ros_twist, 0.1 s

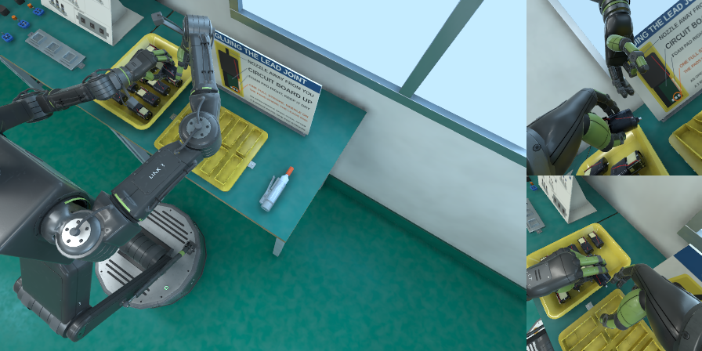R 563 9 994, -51 17 -84, 78 49 -37, 62, tips 15 8 125, 24 86 126, 6 85 125, -10 41 67, -21 39 60. L 566 87 948, 64 -12 -76, -74 16 -65, 36, tips 15 -20 124, 24 -71 125, 6 -72 126, -10 -42 56, -22 -42 51. Base. Camera 145 -580 1797, 30 20 -93, 55 -84 0

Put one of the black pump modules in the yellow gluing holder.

right_twist: {linear: {x: 0.021, y: 0.059, z: -0.018}, angular: {x: -0.03, y: 0.28, z: -0.37}}
right_gripper: {position: 0.063}
right_thumb: {thumb_x: 0.000, thumb_y: 0.000, thumb_z: 0.000}
right_index: {index_x: 0.000, index_y: 0.000, index_z: 0.000}
right_middle: {middle_x: 0.000, middle_y: 0.000, middle_z: 0.000}
right_ring: {ring_x: 0.000, ring_y: 0.000, ring_z: 0.000}
right_little: {little_x: 0.000, little_y: 0.000, little_z: 0.000}
left_twist: {linear: {x: -0.099, y: -0.066, z: 0.059}, angular: {x: 0.31, y: -0.60, z: 0.01}}
left_gripper: {position: 0.022}
left_thumb: {thumb_x: 0.000, thumb_y: 0.000, thumb_z: 0.000}
left_index: {index_x: 0.000, index_y: 0.000, index_z: 0.000}
left_middle: {middle_x: 0.000, middle_y: 0.000, middle_z: 0.000}
left_ring: {ring_x: 0.000, ring_y: 0.000, ring_z: 0.000}
left_little: {little_x: 0.000, little_y: 0.000, little_z: 0.000}
cmd_vel: {linear: {x: 0.000, y: 0.000}, angular: {z: 0.00}}
